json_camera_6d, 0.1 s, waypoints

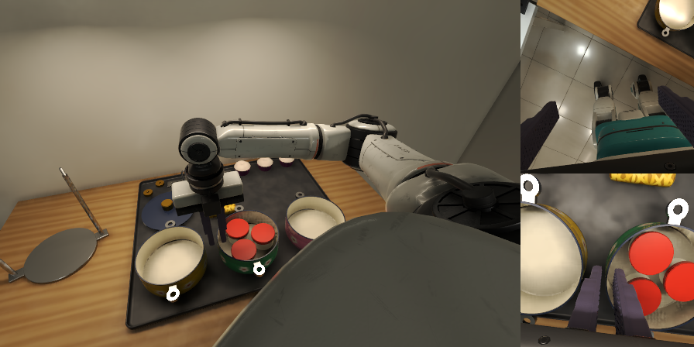R -100 146 577, 0 77 64, 96 -19 23, 16. L -251 54 70, 0 77 63, 61 -50 62, 128. Base. Head -53 39. Camera 556, 0 -77 -63
{"right": {"position": [-0.100, 0.146, 0.577], "rotation": [-0.296, -0.606, 0.738, 0.955, -0.192, 0.226], "gripper": 0.016}, "left": {"position": [-0.251, 0.054, 0.070], "rotation": [-0.794, -0.384, 0.471, 0.608, -0.502, 0.615], "gripper": 0.128}, "base": [0.000, 0.000, 0.000], "head": [-0.918, 0.684]}

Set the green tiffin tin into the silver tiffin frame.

{"right": {"position": [-0.100, 0.175, 0.600], "rotation": [-0.298, -0.605, 0.738, 0.955, -0.192, 0.228], "gripper": 0.016}, "left": {"position": [-0.250, 0.054, 0.070], "rotation": [-0.794, -0.384, 0.471, 0.608, -0.502, 0.615], "gripper": 0.128}, "base": [0.000, 0.000, 0.000], "head": [-0.905, 0.682]}
